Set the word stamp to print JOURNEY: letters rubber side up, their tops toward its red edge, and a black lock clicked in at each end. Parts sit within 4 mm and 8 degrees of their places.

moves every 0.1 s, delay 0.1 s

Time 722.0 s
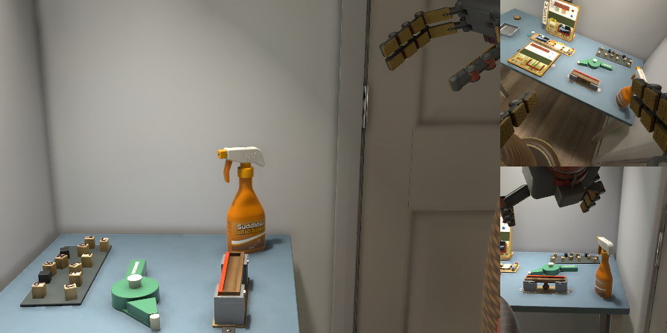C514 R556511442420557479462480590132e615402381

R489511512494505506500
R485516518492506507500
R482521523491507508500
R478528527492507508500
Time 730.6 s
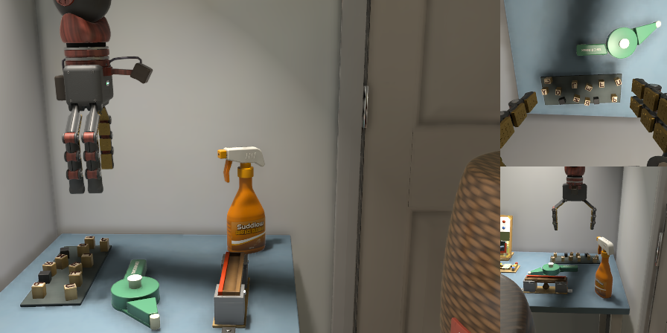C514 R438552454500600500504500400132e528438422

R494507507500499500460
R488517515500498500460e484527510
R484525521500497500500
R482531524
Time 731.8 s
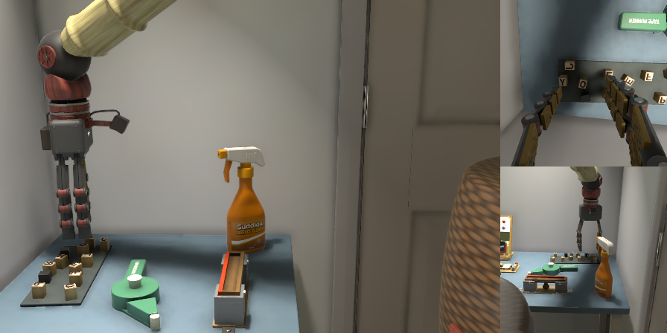C514 R425574471500600500512500401063e514464433

hold
hold
hold
hold
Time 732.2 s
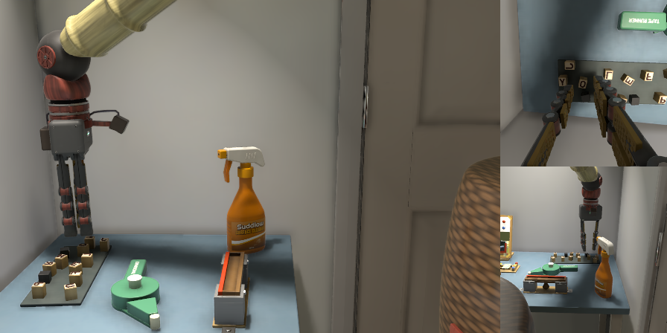C514 R424574471500600500512500401029e514464433

hold
R502503499
R502509499
R502515499500501500500
R501516500
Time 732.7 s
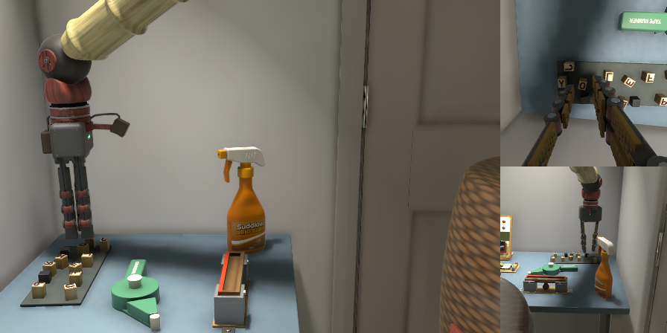C514 R425576471500600500512500401029e513465433

R501514500
R501508499
R501502499
hold
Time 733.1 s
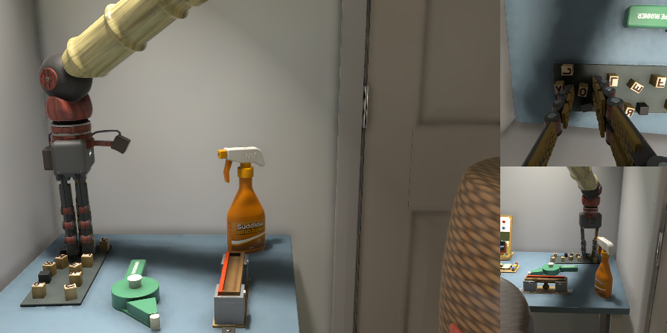C514 R425583471500600500511500401029e512469434

hold
R501497500500500501471
hold
R502498499500500500500
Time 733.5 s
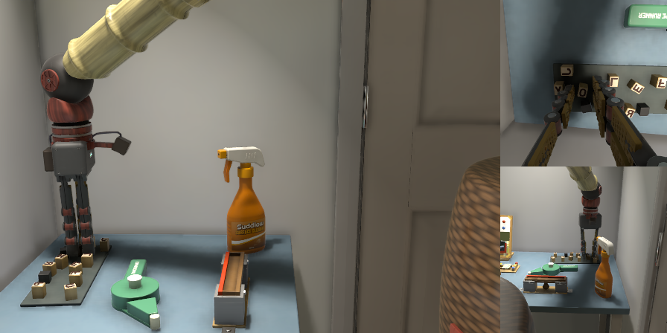C514 R425583471500600500511500401029e512469434

hold
R501498499
hold
hold
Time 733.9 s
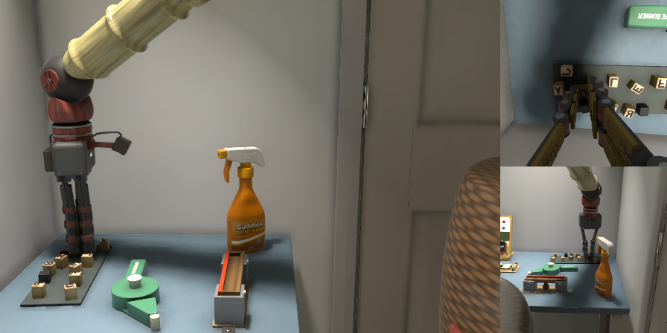C514 R425583471500600500511500401013e512469434

hold
hold
hold
hold
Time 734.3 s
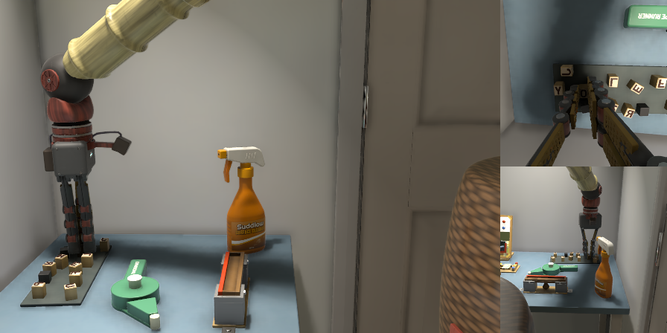C514 R425583471500600500511500401012e512469434

hold
R501492499
R501485499
R502472499
R503461499
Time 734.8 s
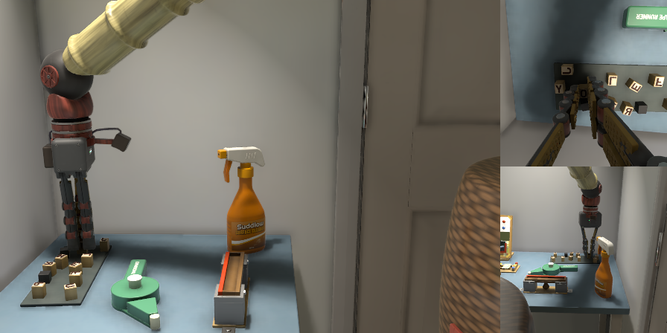C514 R425581471500600500511500401012e513467434

R506451497e507477496
R510447495500501500500e510474494
R513446493
R515447492500502499500
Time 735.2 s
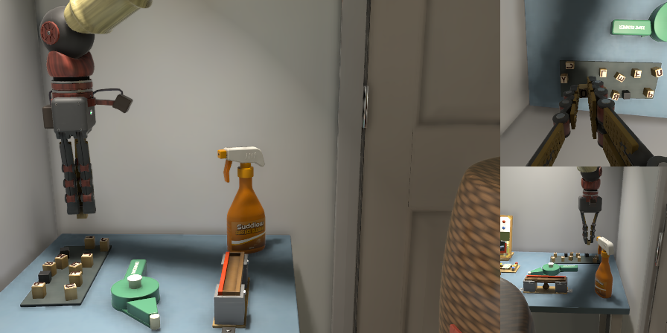C514 R427563470499600500511500401012e518455431

R521457490
R526466488500502499500
R534479483500503499500
R542489479
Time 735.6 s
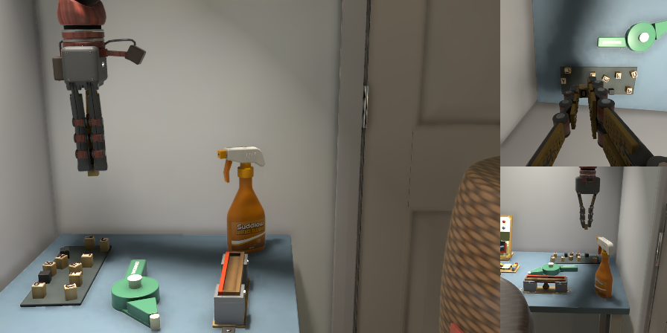C514 R435544466499600501508501400012e527439427

R548496477499502499500
R549497477499502500500
R546498478499503499500
R541498480500503499500
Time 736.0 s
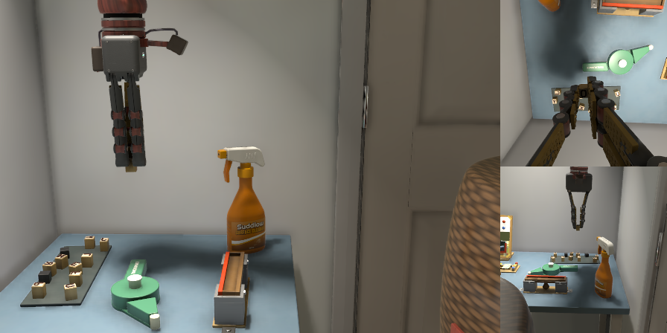C514 R454542457499600500505500400012e542427420

R533498484500502499500
R527498487
R518498491499501499500
R511498494
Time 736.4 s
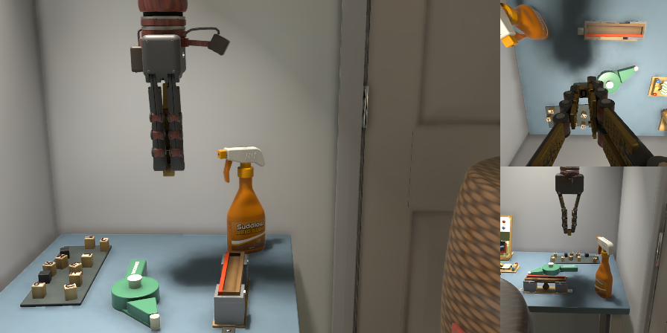C514 R469542449499600500502500400012e553420415

Re503503498
hold
hold
hold
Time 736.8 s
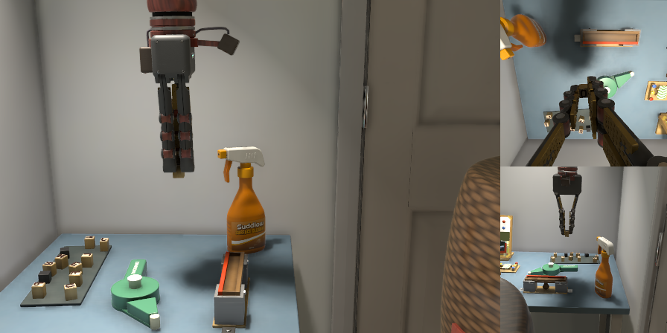C514 R471542448500600500501500400012e555420415

hold
R506503497
R511509494500501500500
R519518489501502500500
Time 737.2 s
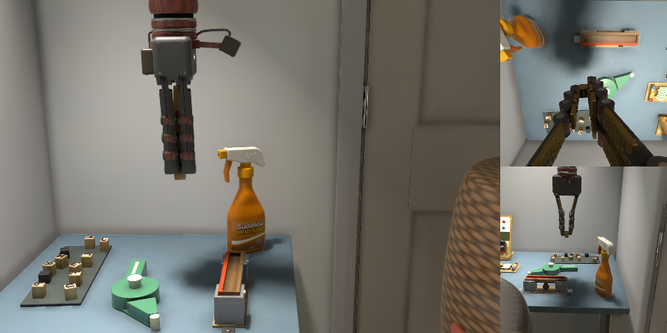C514 R473544447500600500501500400012e555420415

R526526485500502500500
R530533483500502499500
R530534484500502496500
R525530487500502492500
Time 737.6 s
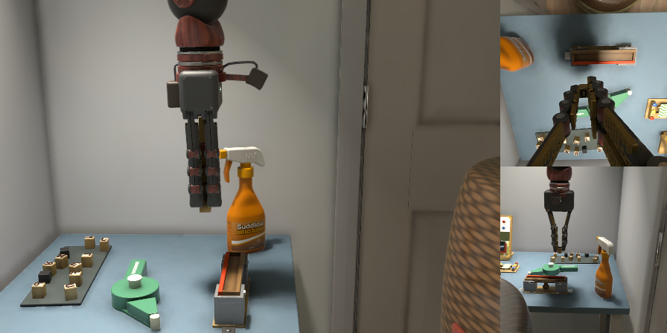C514 R483556441501600500498500400012e558421413

R519524490500502490500
R513516493500501490500
R509509496500501492500
R505502498
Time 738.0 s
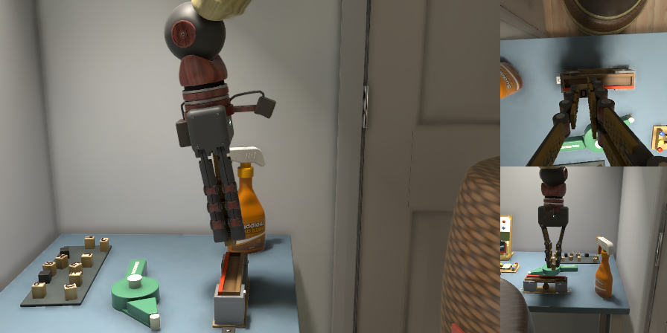C514 R490566438515599500495501400012e552426413

Re499507500
hold
hold
R501503500500499500500
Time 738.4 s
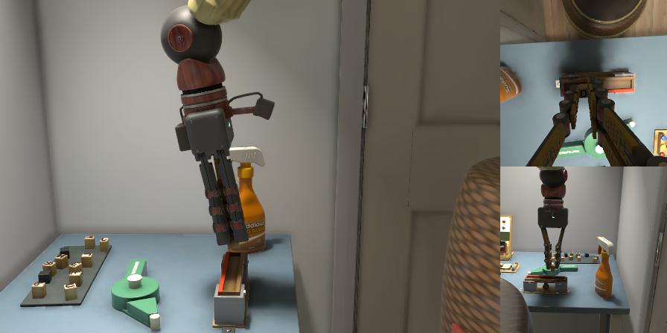C514 R491566438517599500495500400012e551427413

R501508501
R502510501
R502508500
R501506499
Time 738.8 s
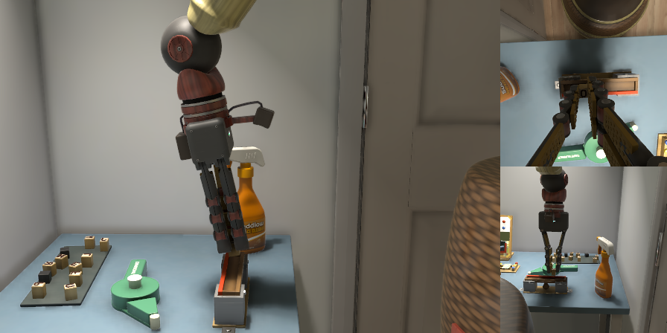C514 R491570438517598500496500400012e549429414

R500505499
R499503499
R499501500500500501500
R501500500500500507500
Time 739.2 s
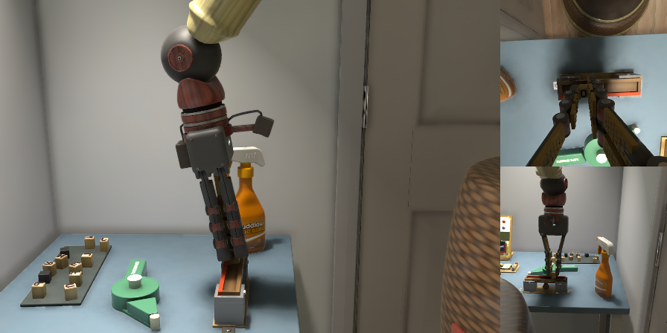C514 R490573438517599500496500400012e548431414

R504500499500500513500
R504500499501500513500
R503501499501500508500
R502502500
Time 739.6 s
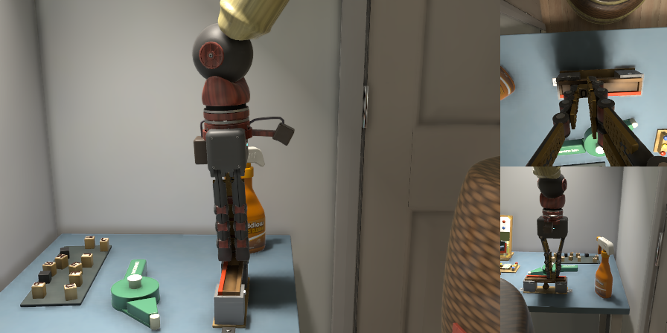C514 R492574438502600500496500400012e555428413

hold
hold
hold
hold
R501499499500500500510
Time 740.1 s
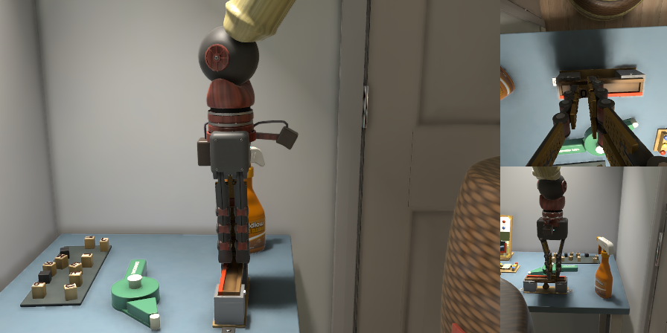C514 R492574438500600500496500400012e556428413

R501499499500500500508
hold
hold
hold
hold
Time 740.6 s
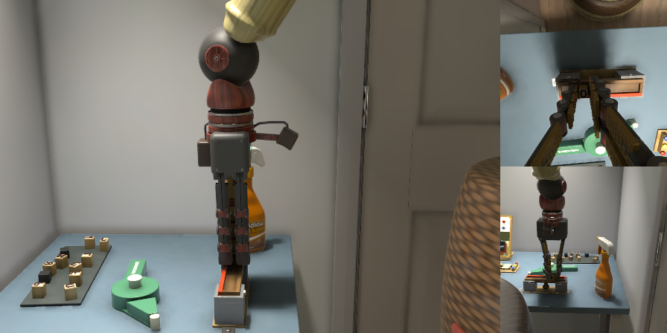C514 R492574438500600500496500400021e556428413

R501497500
R501492500
R500486499
R498479500
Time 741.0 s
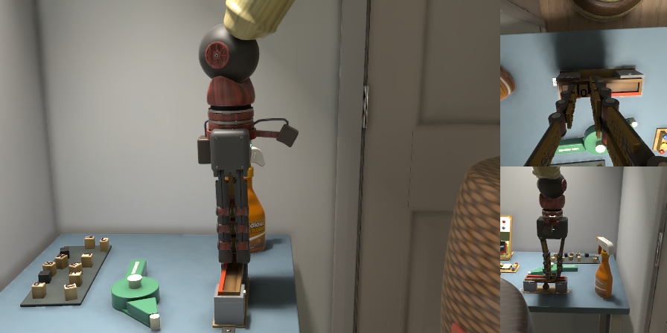C514 R492573438500600500496500400020e557427413

R495476503500500501510
R487482509
R479492515499499500500
R467498522
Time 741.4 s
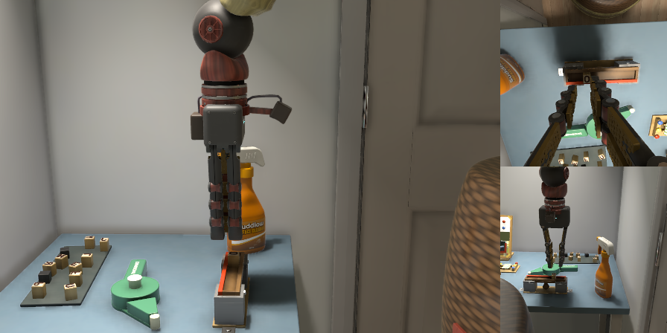C514 R488565440499600500496500400020e559424412

R459501527500499500500
R456502529501498500500
R456502530
R456502530500498501500
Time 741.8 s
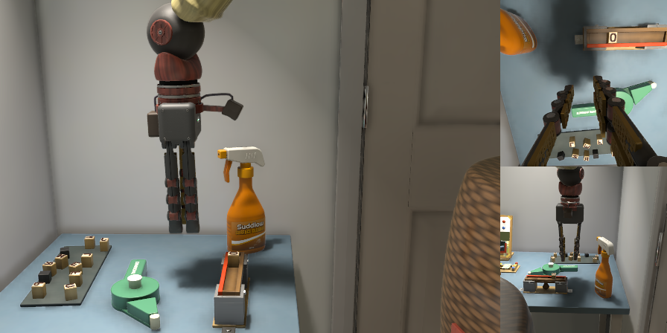C514 R470566452501600500498500400030e546430419

R456503529500498501500
R455506529501498501500
R456508529
R459510527501499501500
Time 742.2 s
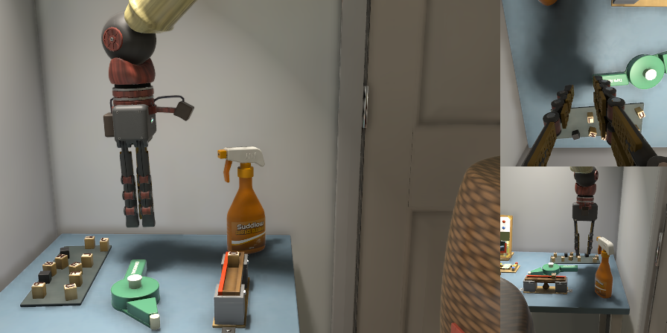C514 R450569465501600499501499400030e532442428

R463510524501498502500
R471510519
R478509514501499501500
R486506509500499501500
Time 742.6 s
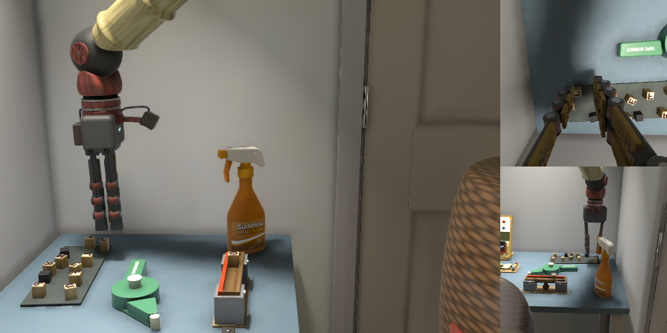C514 R436574475501600500503500400030e521456434

R492503505
R497500502
R500498500501500501500
hold
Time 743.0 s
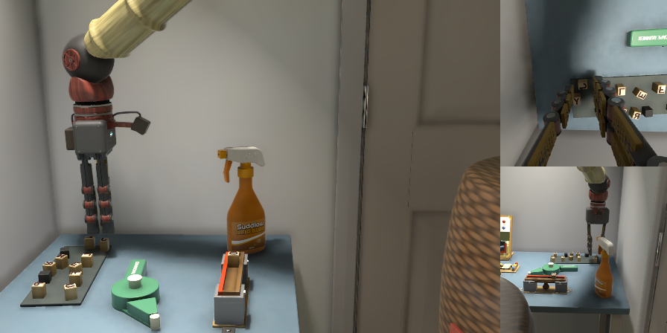C514 R432576477500600499504499400030e517461437

hold
R500503500500499500500
R500508500
R501513500500499500500
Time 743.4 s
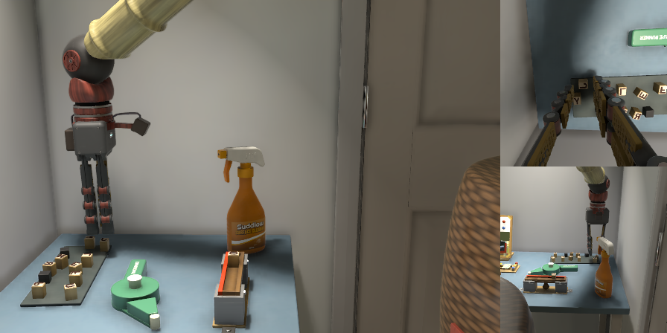C514 R432577478500600500505500400030e517461437

R501514500
R502512499
R501506499
R501502499
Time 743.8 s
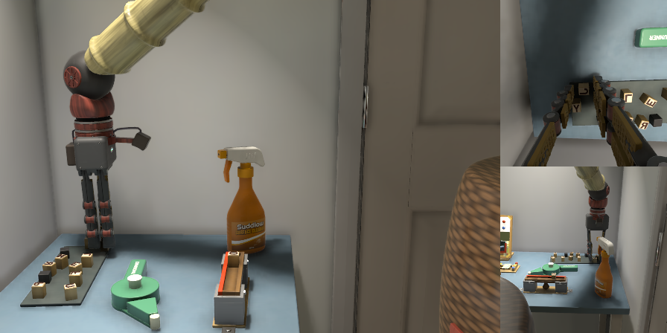C514 R432583478500600500505500400030e516465437

Re501511499
hold
R501498499500500500470
hold
